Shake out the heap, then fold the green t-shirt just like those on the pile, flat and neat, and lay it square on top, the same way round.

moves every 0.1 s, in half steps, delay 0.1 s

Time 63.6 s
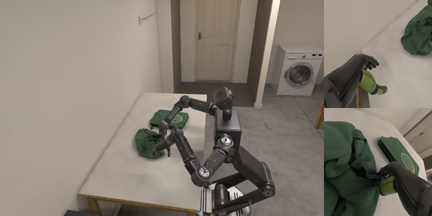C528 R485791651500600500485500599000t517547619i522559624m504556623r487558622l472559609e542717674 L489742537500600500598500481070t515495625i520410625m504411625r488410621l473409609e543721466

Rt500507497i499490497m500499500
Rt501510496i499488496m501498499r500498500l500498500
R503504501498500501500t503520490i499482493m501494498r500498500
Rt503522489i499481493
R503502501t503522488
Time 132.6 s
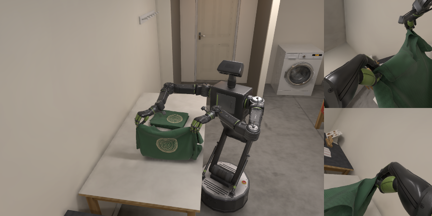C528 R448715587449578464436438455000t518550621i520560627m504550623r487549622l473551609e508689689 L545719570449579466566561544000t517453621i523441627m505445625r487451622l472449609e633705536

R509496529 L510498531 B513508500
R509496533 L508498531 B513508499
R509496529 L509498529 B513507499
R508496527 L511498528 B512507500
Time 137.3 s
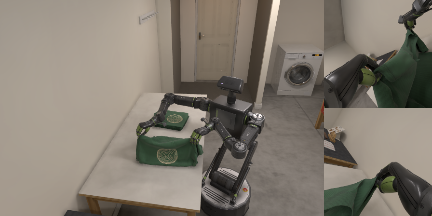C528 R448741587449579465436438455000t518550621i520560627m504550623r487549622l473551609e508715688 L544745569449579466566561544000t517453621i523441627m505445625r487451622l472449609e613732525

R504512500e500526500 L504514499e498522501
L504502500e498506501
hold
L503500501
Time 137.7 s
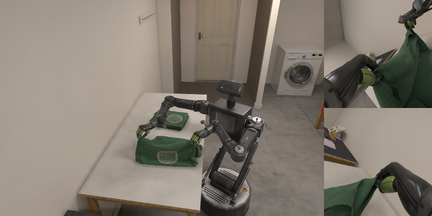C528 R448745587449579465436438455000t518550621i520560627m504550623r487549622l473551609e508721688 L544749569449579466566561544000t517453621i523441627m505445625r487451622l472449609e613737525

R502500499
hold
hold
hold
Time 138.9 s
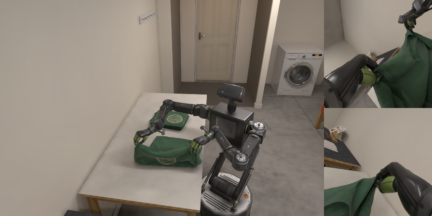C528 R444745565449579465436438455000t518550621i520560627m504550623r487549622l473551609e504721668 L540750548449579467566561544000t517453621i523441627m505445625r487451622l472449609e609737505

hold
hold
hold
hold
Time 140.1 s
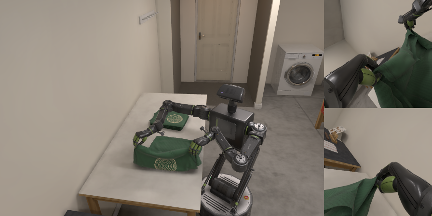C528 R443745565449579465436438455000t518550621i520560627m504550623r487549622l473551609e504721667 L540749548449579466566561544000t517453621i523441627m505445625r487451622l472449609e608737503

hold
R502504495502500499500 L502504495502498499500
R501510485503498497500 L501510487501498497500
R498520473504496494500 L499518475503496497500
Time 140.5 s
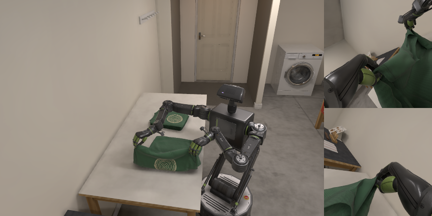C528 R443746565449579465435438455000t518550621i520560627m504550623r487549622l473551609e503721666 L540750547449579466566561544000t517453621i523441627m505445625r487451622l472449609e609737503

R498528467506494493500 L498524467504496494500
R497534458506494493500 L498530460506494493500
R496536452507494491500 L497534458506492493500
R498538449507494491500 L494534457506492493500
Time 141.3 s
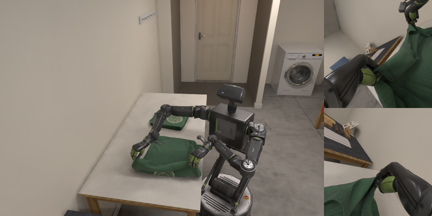C528 R441762546463588469433452443000t518550621i520560627m504550623r487549622l473551609e499722647 L537764530461586468567550554000t517453621i523441627m505445625r487451622l472449609e619743497

R496538450504496494500 L495532455504496494500e522508491
R495538448505498496500 L495532453505496496500e524510491
R495534448503498497500 L495532453505496496500e524510491
R497534448501498497500 L495532453503496497500e522508491
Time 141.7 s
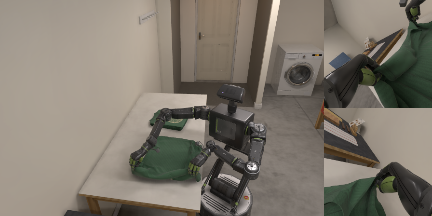C528 R439771535468591472433458439000t518550621i520560627m504550623r487549622l473551609e498723633 L536771520466589470567545559000t517453621i523441627m505445625r487451622l472449609e624745495

R495534448501498497500 L495532455503498497500
R495536448504498499500 L495530453505498496500
R495534448504498499500 L495528453505496496500
R496532452 L496526456503496497500
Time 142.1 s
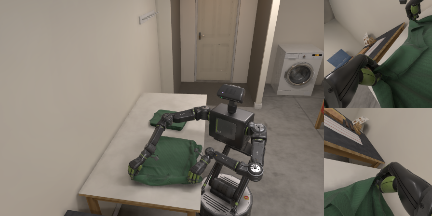C528 R437779524471592473433460437000t518550621i520560627m504550623r487549622l473551609e501727618 L534779510470591473567541562000t517453621i523441627m505445625r487451622l472449609e629747493

R498526460501498497500 L496522463501498497500
R499518470 L497516471501498497500
R500510478 L499510481
R503502490500500500500 L501504491
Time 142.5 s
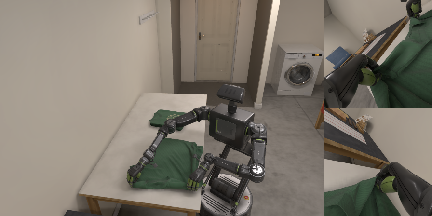C528 R436786514473593474433462436000t518550621i520560627m504550623r487549622l473551609e506732604 L533785501473593474567538564000t517453621i523441627m505445625r487451622l472449609e631748493

hold
hold
R505498502
hold
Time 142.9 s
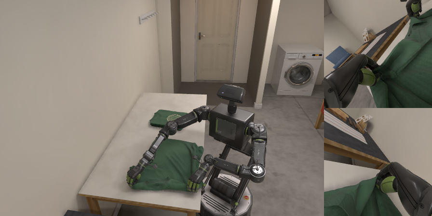C528 R435786513473593474433462436000t518550621i520560627m504550623r487549622l473551609e507733602 L533785500473593474567538564000t517453621i523441627m505445625r487451622l472449609e632749493

hold
hold
Rt502523486 Lt503474486i496523490l500499500
Rt500512493i500483493m500502499r499505500l498505501 Lt501485492i497515493m500503497r500494501l499494500
Rt498490501i501499497m500513501r500510500l498514501 Lt499507501i497499498m499492500r500486501l499486501
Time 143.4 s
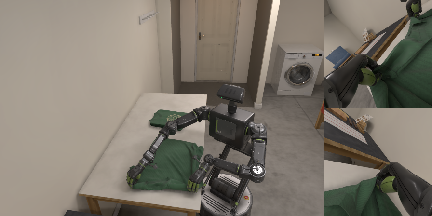C528 R436786513473593474433462436000t518550621i520560627m504550623r487549622l473551609e507733602 L533785500473593474567538564000t518453621i525442627m505445625r487451622l472449609e632749493

Rt497474504i501511499m500516502r500520500l500521500 Lt497523503i498488499m499487500r500482500l500481500
Rt497470505i500511499m500520503r501516500 Lt498527504i498487499m500485501r500483499l501483499
Rt498477503i500511500m500513501r501509499 Lt499522502i499488500m500489501l501490499
Rt499491501i500504500r500506500l500504500 Lt500508500i499496500m500495500
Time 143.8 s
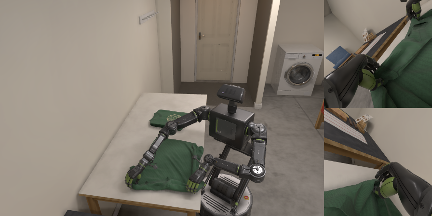C528 R436786513473593474433462436029t515526624i521570625m504568625r488568622l472571609e507733602 L533785500473593474567538564029t515475624i522430625m504431625r487431622l472428609e632749493

Rt500499500m500502500l500502500
Rt500499500i500502500m500502500r500505500l500504500 L503496501t500502500i500498500m500498500r500497500l500497500
R503488501 L503488501502500499500t500502500i500498500
R503476501r500502500 L500478500504500499500
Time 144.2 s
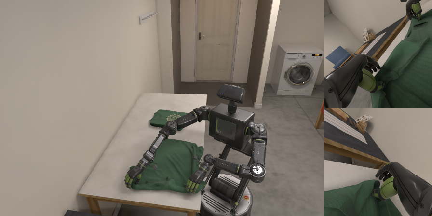C528 R436786513473593474433463436038t515521625i521574625m504573625r488573622l472575609e507733602 L533785500473593474567537564038t515480624i521427625m504427625r487427622l472425609e632749493

R505462502 L500466500503500497500m500499500e493472494
R505450502t500494500i500505500m500505500r500505500l500505500 L501456502504500494500t500505500i500495500m500494500r500494500l500494500
R504444505r500505500 L501448502506500493500
R506440504502500499500 L500446500507502495500m500496500
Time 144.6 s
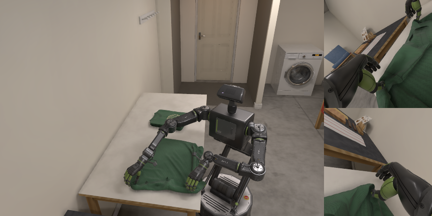C528 R436778513473593474433462436045t515517625i521577625m504577625r488577622l472579609e506729604 L532777501476594477568533565045t515483624i521423625m504423625r487423622l472420609e630744492

R508442505505500496500 L501446502506502493500
R511444506508500493500 L500446504506502493500
R515446511509498490500 L497448510506504493500
R522446517509498490500 L495450515506504493500
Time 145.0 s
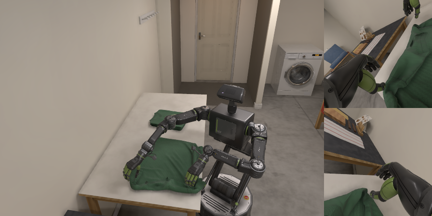C528 R437766514476595478432468435050t515514625i521579625m504579625r488579622l472581609e505722605 L532766501480596482571527566049t515485624i521421625m504421625r487420622l472418609e628737491

R526448522510500492500 L493450522506504493500e475466507
R529448525510500492500 L492450524506504493500e477462507
R534450532509500490500e496460527 L491452527506504493500
R539454534509500490500 L491454531506502493500
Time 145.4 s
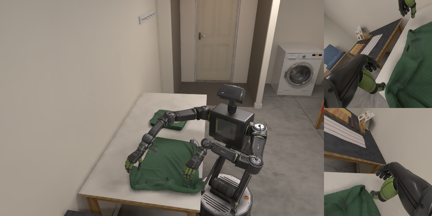C528 R442756519483597484430477432050t515514625i521579625m504579625r488579622l472581609e504715609 L530756506485598487574520564049t515485624i521421625m504421625r487420622l472418609e624730492

R542454537508500493500 L490454536506502493500
R546460540510500492500 L488460537506504493500
R543462539508500493500 L488462537506504493500
R539470534508500493500 L491468533506502493500
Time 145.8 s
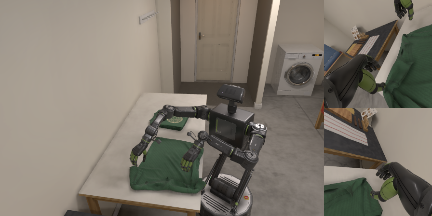C528 R451747528489599491429486431050t515514625i521579625m504579625r488579622l472581609e503706619 L528747514490599492576513563049t515485624i521421625m504421625r487420622l472418609e617724496

R532478528506500493500 L493478526505502496500
R524484518 L496484517
R514490509501500497500 L498492507
R505496502502500499500 L501496504500500500500
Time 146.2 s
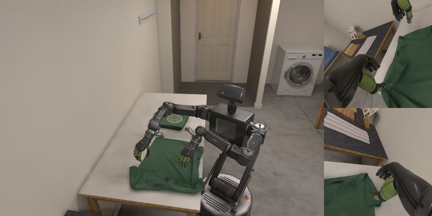C528 R457743533493600493428490431050t515514625i521579625m504579625r488579622l472581609e503703625 L526743519493600495577509563049t515485624i521421625m504421625r487420622l472418609e612720499

hold
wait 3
R504496500
L504498499
R504496499
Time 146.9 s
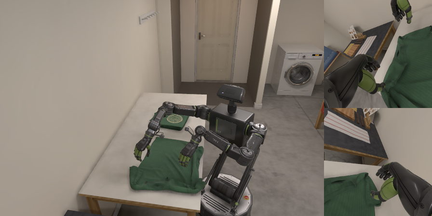C528 R457743533493600494428491431050t515514625i521579625m504579625r488579622l472581609e503703625 L526743520493600495577509563049t515485624i521421625m504421625r487420622l472418609e612720499

hold
hold
R503496501
L501500502498500501500r500501500l500501500
L498506505497496503500
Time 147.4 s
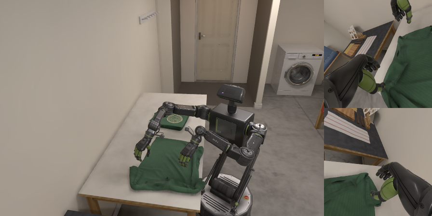C528 R457743533493600494428491431050t515514625i521579625m504579625r488579622l472581609e503703625 L526743519493600495577509563049t515485624i521421625m504421625r487420622l472418609e612720499

L494514511494492507500t500499500i500501500m500501500
L490522513488488509500
L488530513485484510500t500497500r500501500l500501500
L485538517484482513500t501492500i500504500m500502500
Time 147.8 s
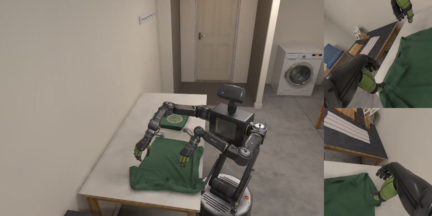C528 R457743533493600494428491431050t515514625i521579625m504579625r488579622l472581609e503703625 L523747521489599487572517567048t515485624i521422625m504421625r487421622l472419609e610721501

L484542515484480513500t500497500i500502500m500501500r500502500l500502500
L487546511482480514500t500492499i500505499m500503499
L488548509482480515500t500502500i500501500m500502500r500502500l501502500
L490548506482480515500e474524527
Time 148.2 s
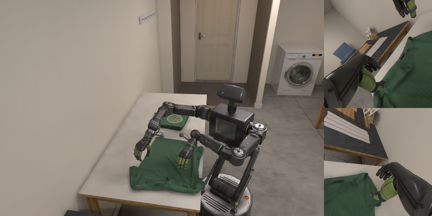C528 R457743533493600494428491431050t515514625i521579625m504579625r488579622l472581609e503703625 L519757524482594472559533574038t515478624i521426625m504424625r487423622l472421609e604726506

L491548505482480514500t500503501r500502500l500502500e470522533
L491550505482480514500m500501500
L493552505484480513500t500497500i500502500
L494552500483482511500t499500500i500501500e481550535
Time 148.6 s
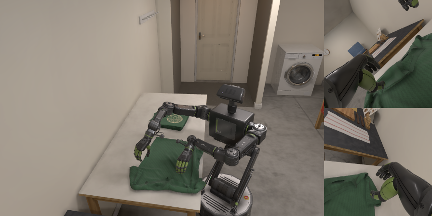C528 R457743533493600494428491431050t515514625i521579625m504579625r488579622l472581609e503703625 L516768524478587457543548576041t515481625i521425625m504425625r487424622l472423609e598732513

L497550497485486510500t500501500e486562535
L500548496488488507500t500501500e494562530
L502538493489492504500e499550524
L500528496493494503500e499536520
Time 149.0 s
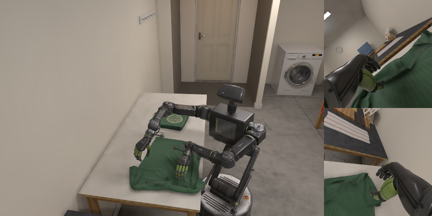C528 R457743533493600494428491431050t515514625i521579625m504579625r488579622l472581609e503702625 L515779523478581446532559575040t515481625i521426625m504425625r487425622l472423609e595744520

L501516497497496503500e499522513
hold
L504500499498500501500
hold
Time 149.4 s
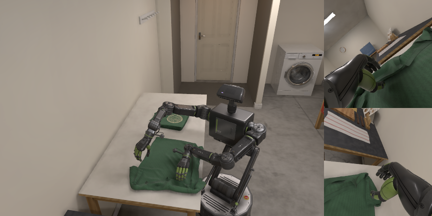C528 R457743533493600494428491431050t515514625i521579625m504579625r488579622l472581609e503702625 L515782522478579443529561574040t515480625i521426625m504425625r487425622l472423609e595750522

L502498499500500500500
L503500501
L503502501
L503506501e504516505
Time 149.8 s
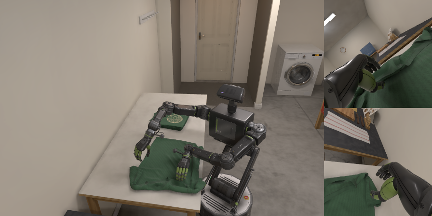C528 R457743533493600494428491431050t515514625i521579625m504579625r488579622l472581609e503702625 L515783522478579443529562573040t515480625i521426625m504425625r487425622l472423609e595750523

L502506499e505522507
L504508499e504518505
L504508499e504518505
L502506499e505518507
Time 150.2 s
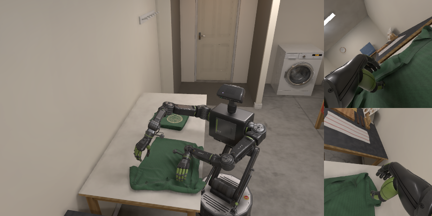C528 R457743533493600494428491431050t515514625i521579625m504579625r488579622l472581609e503702625 L515784522478579443529562573040t515480625i521426625m504425625r487425622l472423609e596753523

L503506501e503516507
L503508501e503514507
L502498499t500502500e499500503
hold
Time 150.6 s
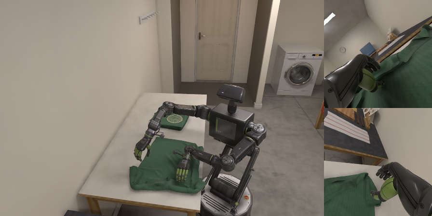C528 R458742533493600494428491431050t515514625i521579625m504579625r488579622l472581609e503702625 L515786522478579443529561573036t515477624i521426625m504425625r487425622l472423609e597757524

R502498499 Lt500504500
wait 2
Lt500503501
hold
L504496500
L504494500t500504500
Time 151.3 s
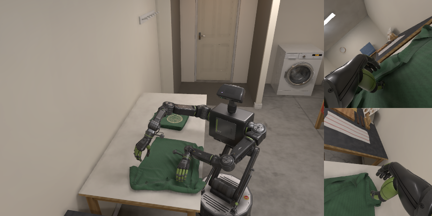C528 R457743533493600494428491431050t515514625i521579625m504579625r488579622l472581609e503702625 L515785522478579443529562573039t515480624i521426625m504425625r487425622l472423609e597756524

L502494499
hold
hold
hold
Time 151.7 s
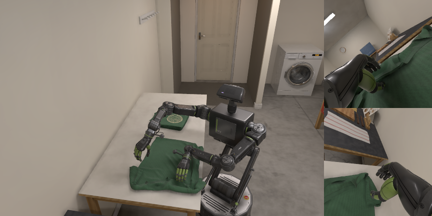C528 R457743533493600494428491431050t515514625i521579625m504579625r488579622l472581609e503702625 L515785522478579443529562573042t515483625i521426625m504425625r487425622l472423609e597755524

Lt500500501
hold
Lt501499500
L502498499
L502498495
L500498489t500499500
L497496482
L494496479
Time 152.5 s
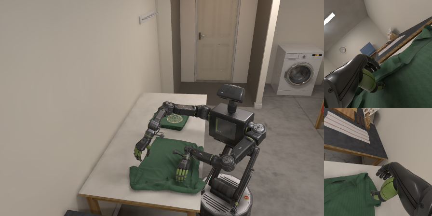C528 R457743533493600494428491431050t515514625i521579625m504579625r488579622l472581609e503702625 L515785520478579443529561573040t516481625i521426625m504425625r487425622l472423609e597755524

L493496477
L495498476
L494498474
L493496475
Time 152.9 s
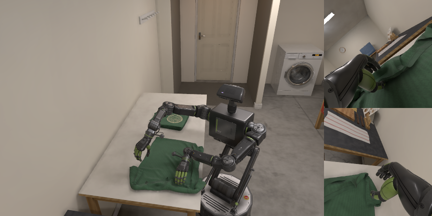C528 R457743533493600494428491431050t515514625i521579625m504579625r488579622l472581609e503702625 L513785515478579443529561573040t515481625i521426625m504425625r487425622l472423609e597755522

L494496479
L498496484
L499496487
L499498492
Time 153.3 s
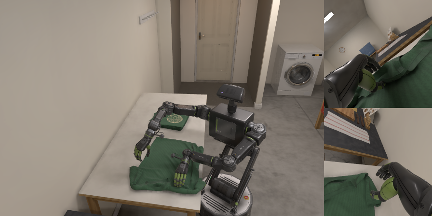C528 R457743533493600494428491431050t515514625i521579625m504579625r488579622l472581609e503702625 L511784511478579443529561573040t515481625i521426625m504425625r487425622l472423609e598754521

hold
hold
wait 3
L501496497t500495500i500505500m500505500r500505500l500505500
L500496496t500489500i500510500m500511500r500511500l500511500
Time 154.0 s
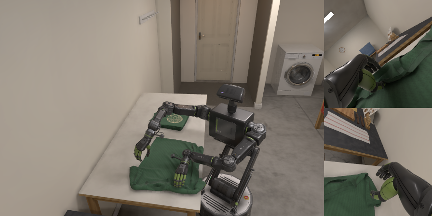C528 R457743533493600494428491431050t515514625i521579625m504579625r488579622l472581609e503702625 L511784510478579443529562573040t515481625i521426625m504425625r487425622l472423609e598754521

L502498495t500488500i500511500m500512500r500512500l500512500
Lt500491498i500504499m500502499r500506500l501506500
Lt499497500i500503500m500503500r500504500l501503500
L503496501t500491497i500505499m500503499r500506500l500505500
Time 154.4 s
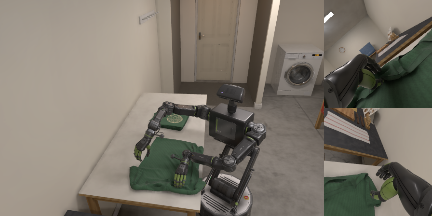C528 R457743533493600494428491431050t515514625i521579625m504579625r488579622l472581609e503702625 L511784509478579443529562573017t516469624i521437625m504436625r487436622l472434609e598754521

Lt502480493i499512497m500508498
Lt500498500i500501500m500501500l500504500
Lt501493498i500503499m500502500
Lt502487495i500508497m500504499r500501500l500502500
